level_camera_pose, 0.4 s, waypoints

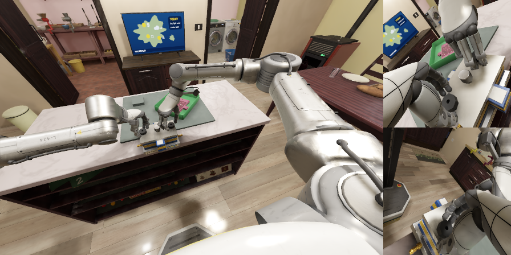R -101 445 452, 0 100 2, -68 1 -74, 44, tips 14 21 134, 26 80 135, 7 80 135, -11 43 71. L -232 445 410, 1 100 0, -19 0 -98, 43, tips 14 -21 134, 25 -80 135, 7 -80 135, -11 -43 71. Base. Head -19 46. Camera 562, 0 72 70, 100 0 0
R475611363500600502432501426044t500500500i500500500m500500500r500500500 L442611353501600500481500402043t500500500i500500500m500500500r500500500 B500500500 E500500

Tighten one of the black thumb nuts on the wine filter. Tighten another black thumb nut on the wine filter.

R475611363500600501505501400039t501503500i500497500m500497500r500500499 L442611353500600500555500417040t500498500i500502500m500502500r500500499
